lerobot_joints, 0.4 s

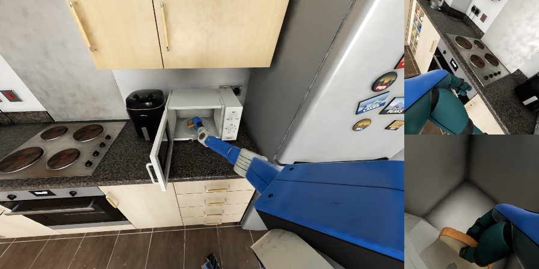R joints 44 32 -37 41 -72 -25 128, 840 -370 68, 77 -18 -62, 60 -14 79, 7, tips 15 35 125, 21 57 125, 4 57 125. L joints -32 43 43 138 83 -60 76, 390 352 248, 44 -82 -36, -76 -56 34, 96, tips 15 12 123, 21 -106 124, 4 -106 125. Torso joints 718. Base. Head -29 39. Camera 128 -40 610, 68 -37 -63, -48 -88 0
{"right_j1.pos": 43.9, "right_j2.pos": 32.1, "right_j3.pos": -37.0, "right_j4.pos": 41.3, "right_j5.pos": -72.1, "right_j6.pos": -24.9, "right_j7.pos": 128.3, "right_grip.pos": 8, "right_thumb_x.pos": 15.1, "right_thumb_y.pos": 34.8, "right_thumb_z.pos": 124.5, "right_index_x.pos": 21.5, "right_index_y.pos": 57.0, "right_index_z.pos": 125.2, "right_middle_x.pos": 3.9, "right_middle_y.pos": 57.3, "right_middle_z.pos": 125.5, "left_j1.pos": -32.4, "left_j2.pos": 42.6, "left_j3.pos": 42.9, "left_j4.pos": 138.4, "left_j5.pos": 83.1, "left_j6.pos": -60.4, "left_j7.pos": 75.6, "left_grip.pos": 100, "left_thumb_x.pos": 15.1, "left_thumb_y.pos": 11.9, "left_thumb_z.pos": 123.1, "left_index_x.pos": 21.2, "left_index_y.pos": -105.6, "left_index_z.pos": 124.3, "left_middle_x.pos": 4.1, "left_middle_y.pos": -106.2, "left_middle_z.pos": 125.3, "t1.pos": 718.4, "forward.pos": 0.0, "left.pos": 0.0, "turn_left.pos": 0.0, "pan.pos": -28.5, "tilt.pos": 39.1}

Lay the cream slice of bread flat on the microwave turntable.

{"right_j1.pos": 44.2, "right_j2.pos": 32.3, "right_j3.pos": -36.9, "right_j4.pos": 41.2, "right_j5.pos": -72.0, "right_j6.pos": -24.6, "right_j7.pos": 128.2, "right_grip.pos": 20, "right_thumb_x.pos": 15.1, "right_thumb_y.pos": 26.8, "right_thumb_z.pos": 124.5, "right_index_x.pos": 21.5, "right_index_y.pos": 66.0, "right_index_z.pos": 125.2, "right_middle_x.pos": 3.8, "right_middle_y.pos": 65.4, "right_middle_z.pos": 125.5, "left_j1.pos": -32.4, "left_j2.pos": 42.6, "left_j3.pos": 42.9, "left_j4.pos": 138.4, "left_j5.pos": 83.1, "left_j6.pos": -60.4, "left_j7.pos": 75.6, "left_grip.pos": 100, "left_thumb_x.pos": 15.1, "left_thumb_y.pos": 11.9, "left_thumb_z.pos": 123.1, "left_index_x.pos": 21.2, "left_index_y.pos": -105.6, "left_index_z.pos": 124.3, "left_middle_x.pos": 4.1, "left_middle_y.pos": -106.1, "left_middle_z.pos": 125.3, "t1.pos": 718.4, "forward.pos": 0.1, "left.pos": 0.0, "turn_left.pos": 0.0, "pan.pos": -28.5, "tilt.pos": 39.1}
